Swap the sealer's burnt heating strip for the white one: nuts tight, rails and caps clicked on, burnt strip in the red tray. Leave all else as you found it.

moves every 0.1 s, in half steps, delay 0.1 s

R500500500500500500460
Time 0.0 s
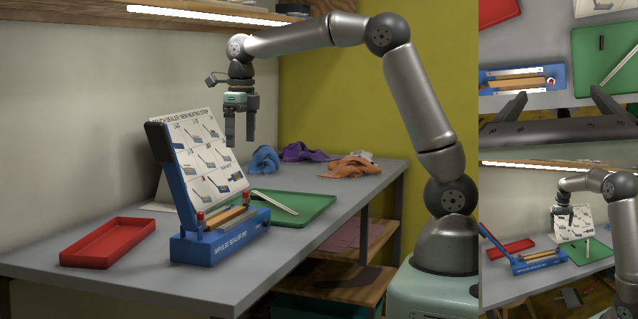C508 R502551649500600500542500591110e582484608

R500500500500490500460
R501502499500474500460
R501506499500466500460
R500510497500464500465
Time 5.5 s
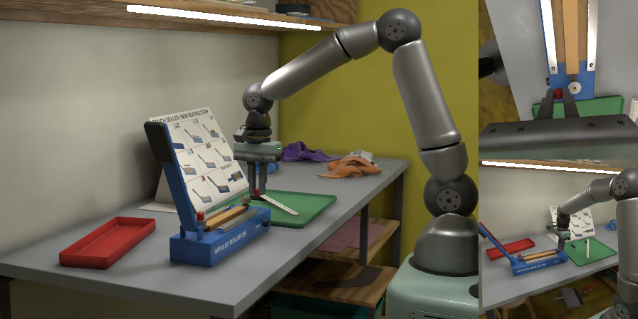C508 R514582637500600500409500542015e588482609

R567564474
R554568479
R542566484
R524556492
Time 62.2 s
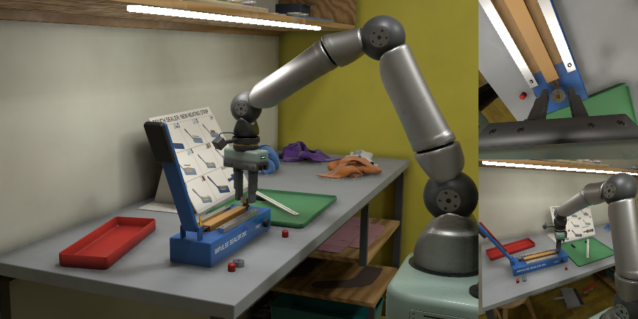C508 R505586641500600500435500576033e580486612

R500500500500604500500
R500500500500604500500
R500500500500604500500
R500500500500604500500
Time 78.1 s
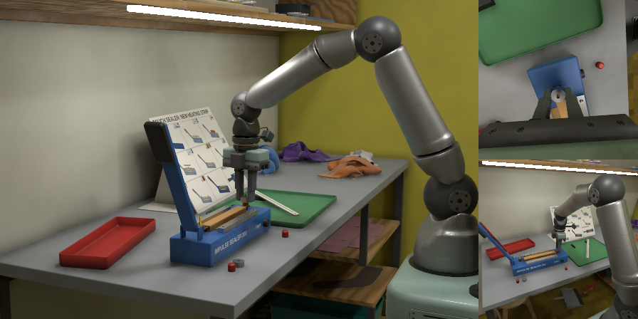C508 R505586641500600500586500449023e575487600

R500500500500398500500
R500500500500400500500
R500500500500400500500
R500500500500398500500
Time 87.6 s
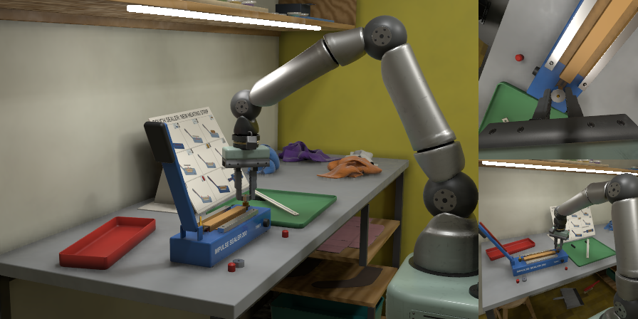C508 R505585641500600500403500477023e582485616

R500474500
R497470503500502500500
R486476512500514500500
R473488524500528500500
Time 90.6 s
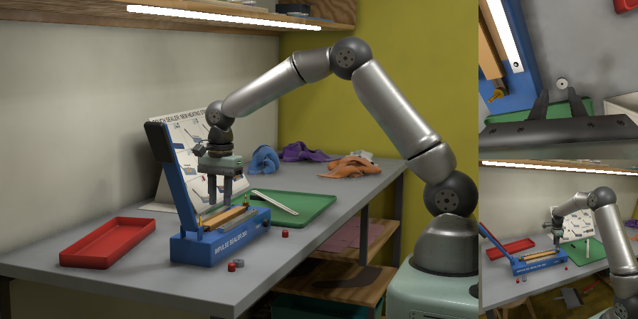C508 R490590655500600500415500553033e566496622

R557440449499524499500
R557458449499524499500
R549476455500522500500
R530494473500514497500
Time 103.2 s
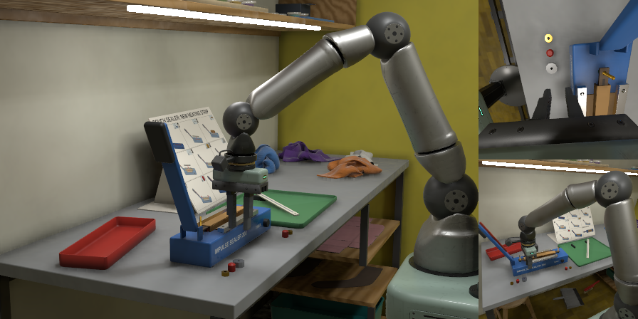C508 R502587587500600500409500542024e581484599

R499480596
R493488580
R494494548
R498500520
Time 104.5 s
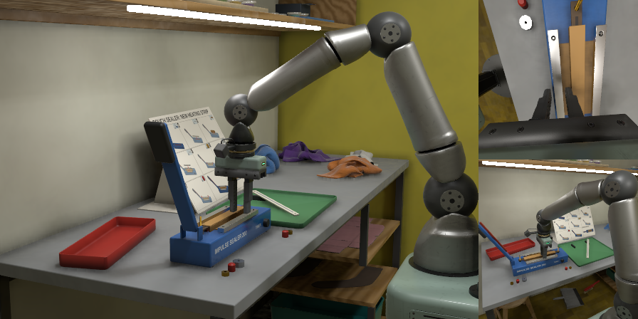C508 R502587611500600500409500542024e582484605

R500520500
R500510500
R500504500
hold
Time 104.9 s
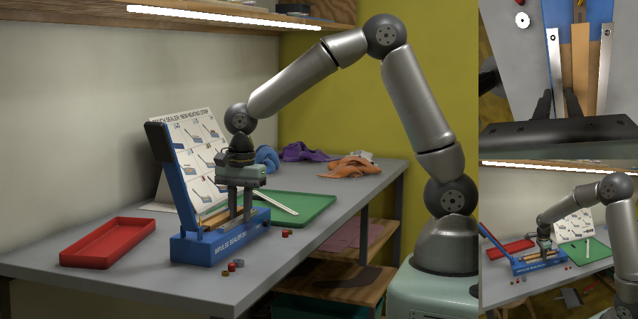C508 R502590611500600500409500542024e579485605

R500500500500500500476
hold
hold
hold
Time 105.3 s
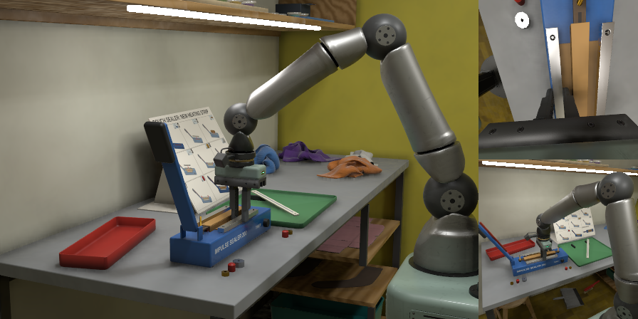C508 R502591611500600500409500542015e579485605

hold
R500496500
R500492500
R500486500
R500482500
R500478500
R500474500
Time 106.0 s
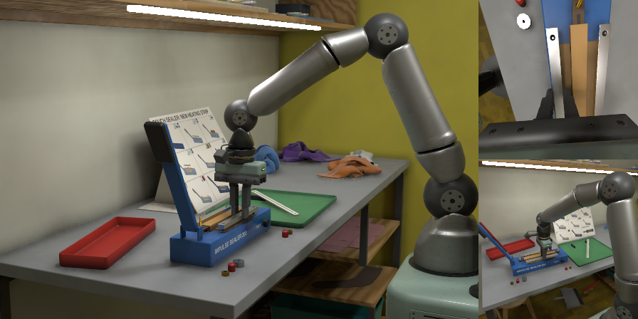C508 R502588611500600500409500542015e580485605

R500484500
hold
R500500500
hold
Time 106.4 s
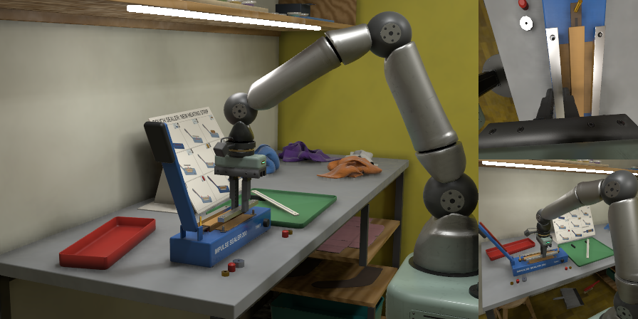C508 R502585611500600500409500542015e582484605

R504500498
R517502496
R532510491
R550528486
R559548483
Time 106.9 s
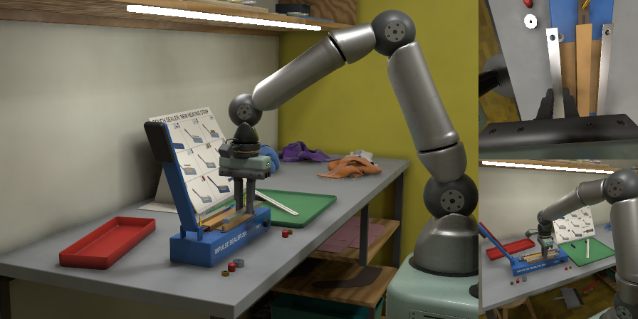C508 R505586610500600500409500542015e584483604

R543562488
R524566495
R510558498
R504542498
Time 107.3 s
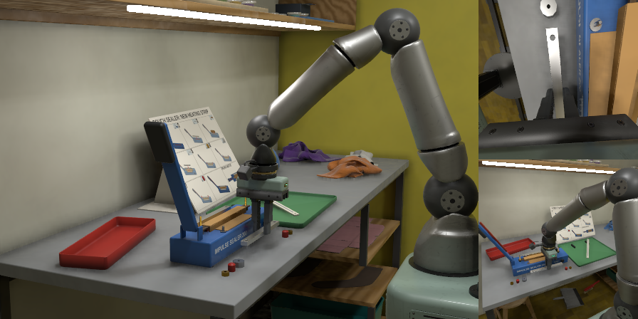C508 R515599607500600500409500542015e585483604

R500526500
R500514500500500500510
R500506500500500500509
hold
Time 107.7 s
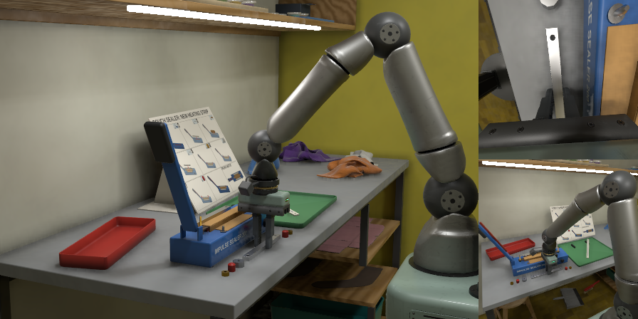C508 R515606607500600500409500542025e581484604

hold
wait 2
R500484500
R500468500
R499452501
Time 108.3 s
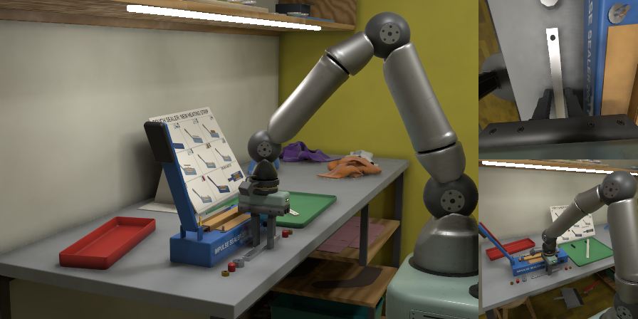C508 R515604607500600500409500542024e582484604

R492440503
R476428508
R460428515
R443440521
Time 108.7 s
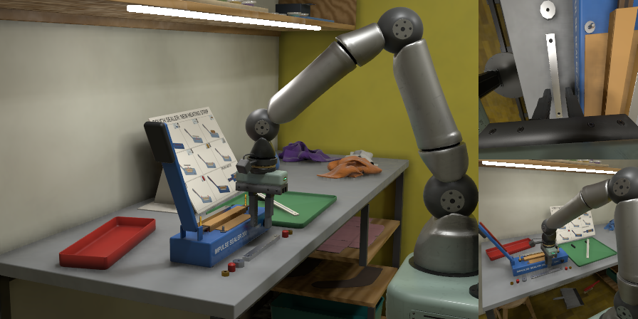C508 R513591608500600500409500542024e588482603

R429458528
R418478531
R418492531
R429502528
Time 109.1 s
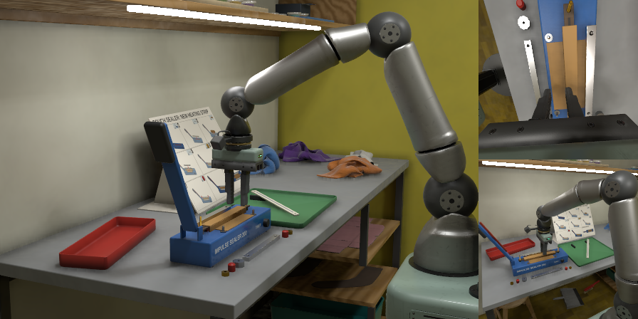C508 R498581614500600500409500541024e580485606

R446506521
R468506512
R486504504
hold
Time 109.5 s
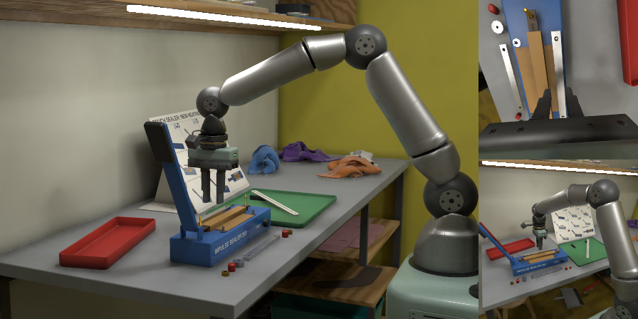C508 R486582618501600500409501542024e570491609

hold
R500500500
hold
R500502500
R500516500
R500530500
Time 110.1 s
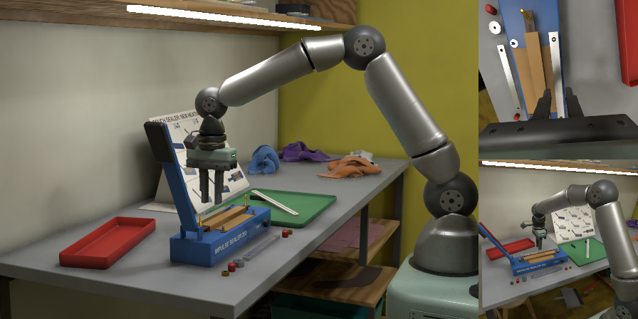C508 R485582619500600500409500542024e569491609

R500534500
R500530500
R500522500
R500512500
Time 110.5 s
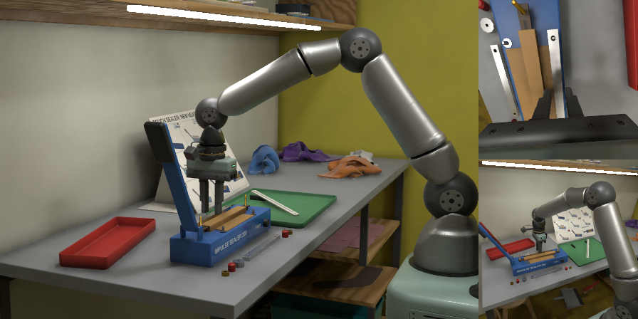C508 R485589619500600500409500542024e567492610

hold
hold
R500500500500500500476
hold
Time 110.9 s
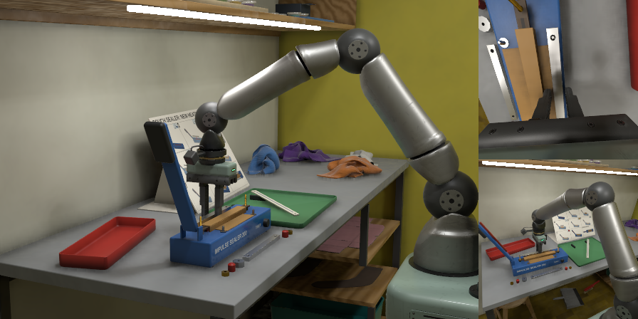C508 R485591619500600500409500542024e566493610

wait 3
R500496500
R500492500
R500484500
R501478499
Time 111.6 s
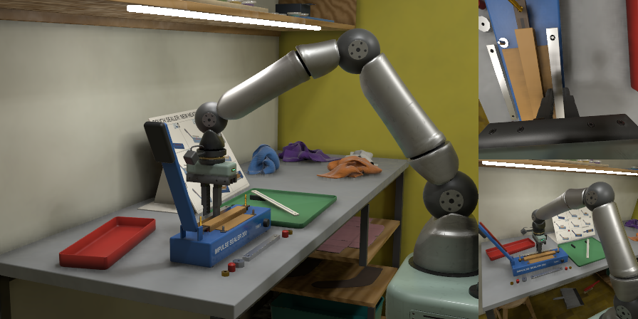C508 R485590619500600500409500542015e566493610

R500480500
R500478500
R501484501
hold
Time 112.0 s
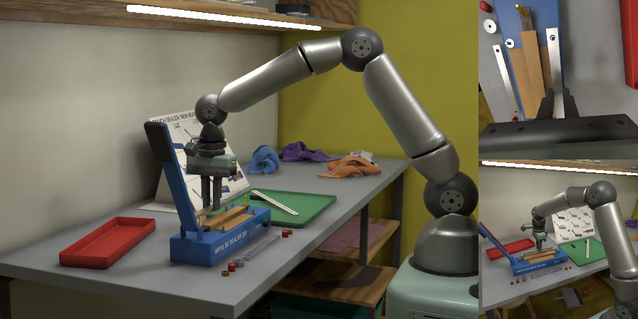C508 R485585618500600500409500542015e568492610

hold
hold
R482500484
R463502464
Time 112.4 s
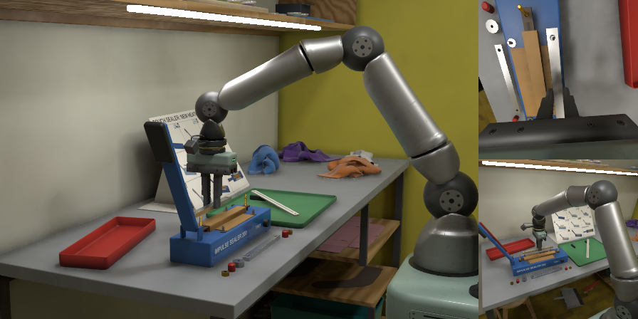C508 R485585618500600500409500542015e568491610

R445510445
R433518434
R424526429
R424528429
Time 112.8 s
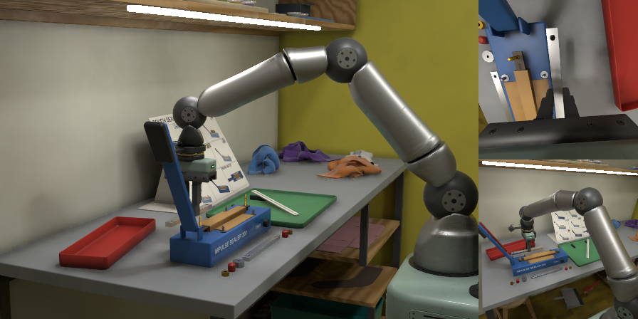C508 R471588606501600500409501541015e559498607

R429530430
R430536431
R436542439
R448548450
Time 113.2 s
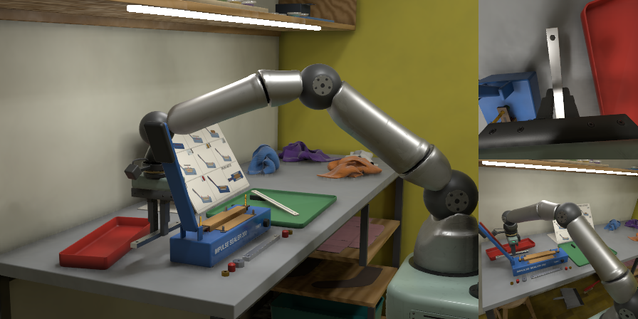C508 R455595590501600500409501541015e544512600

R472546472
R491540492
R499524501
R500514500500502500510
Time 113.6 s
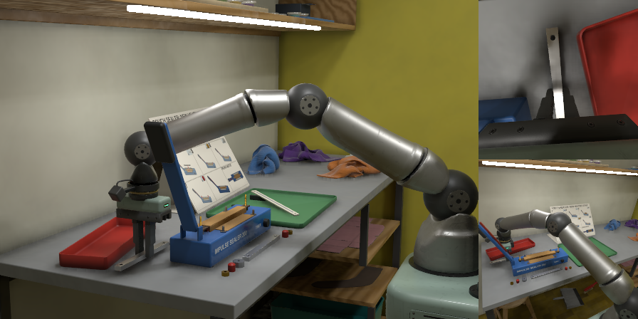C508 R450605585500600500409500541015e537522596

R500506500500500500509
hold
hold
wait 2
R500484500
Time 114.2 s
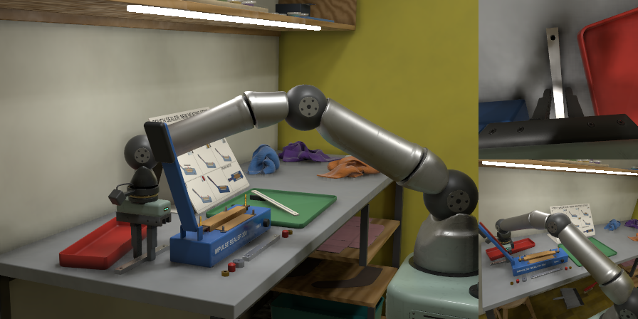C508 R450606585500600500409500541024e536523596

R503468503500500500509
R513454509
R525446517
R544444529e546436509
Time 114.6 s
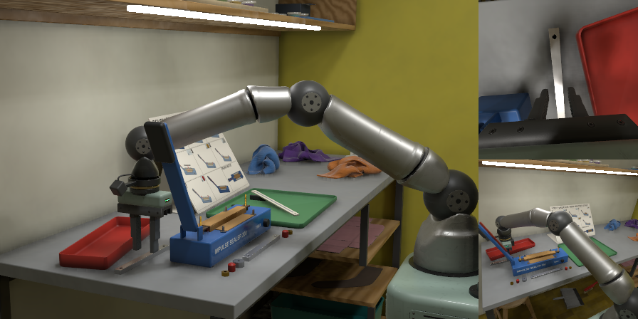C508 R451600586500600500409500541033e538520597

R561450539e557426514
R572458546
R575466549
R576470550
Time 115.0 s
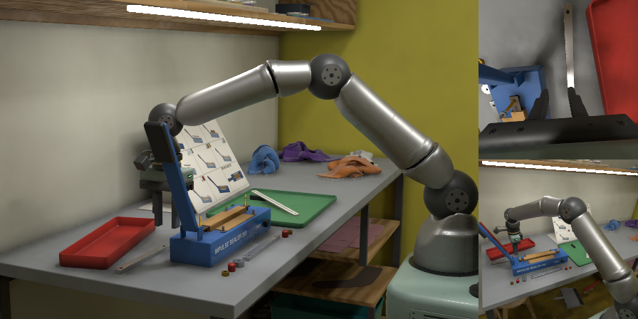C508 R463589594500600500409500542033e551505600

R575474552
R576480553
R578484551
R567490545
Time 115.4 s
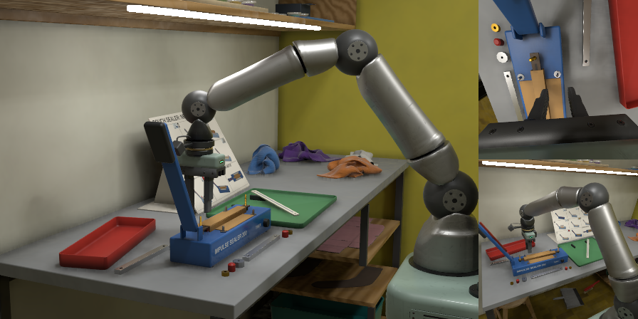C508 R481583606500600500409500542033e566492605

R553498534
R532502521
R513502509
hold
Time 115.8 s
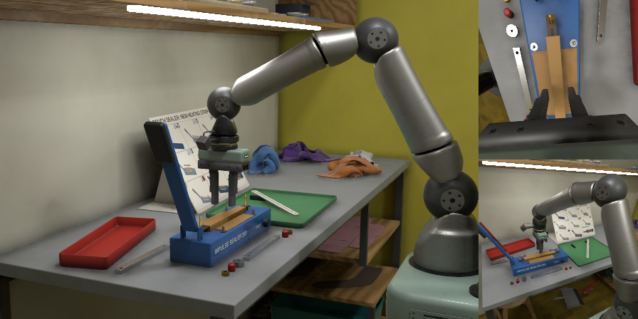C508 R493582613500600500409500542033e575487606

hold
R500500500
hold
R500504500
R500516500
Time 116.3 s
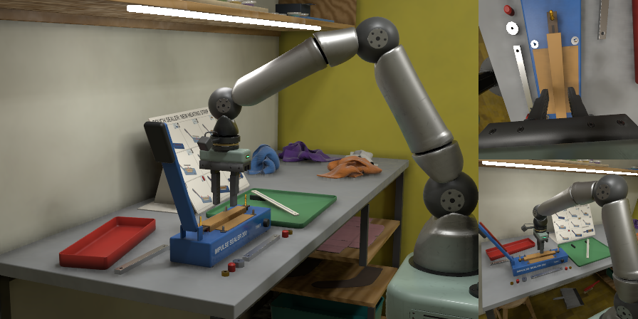C508 R493582614500600500409500542033e576487606

R500530500
R500534500
R500530500
R500520500
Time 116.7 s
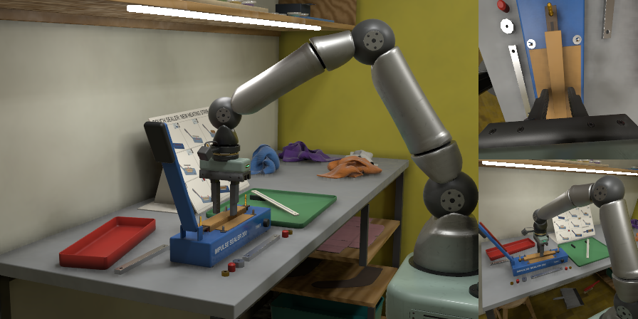C508 R493588614500600500409500542033e574488607

R500512500
hold
hold
R500500500500500500467
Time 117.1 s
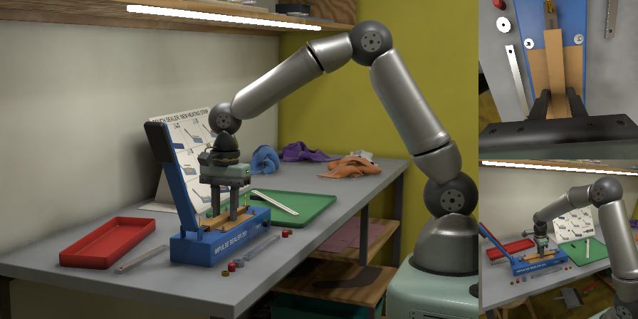C508 R493591614500600500409500542033e572489607

hold
hold
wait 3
R500492500
R500482500
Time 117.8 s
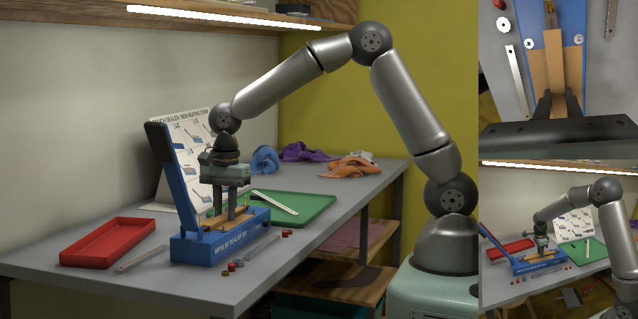C508 R493591614500600500409500542023e572489607

R500474500
R496466502
R479460514
R458460532
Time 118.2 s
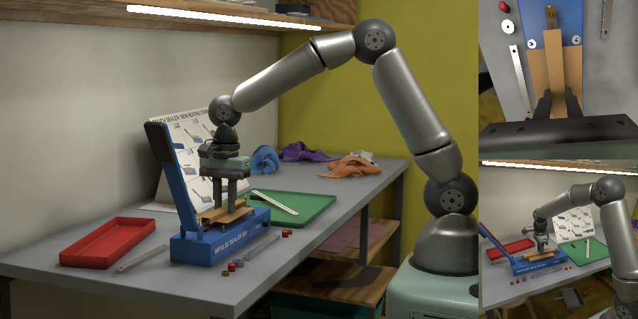C508 R493585614500600500409500542023e574487607

R436484550
R425512559
R425544559
R436564550
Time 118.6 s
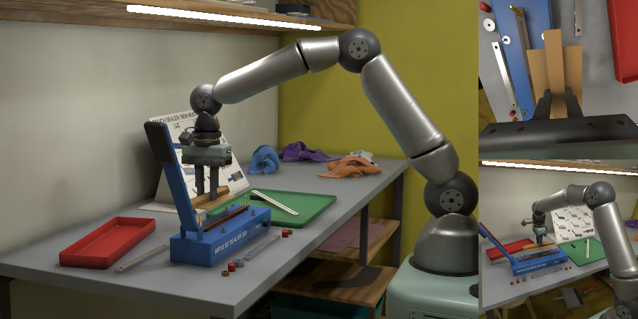C508 R480581624501600500409501542023e565494612

R455578535
R473582521
R489568509
R497548503
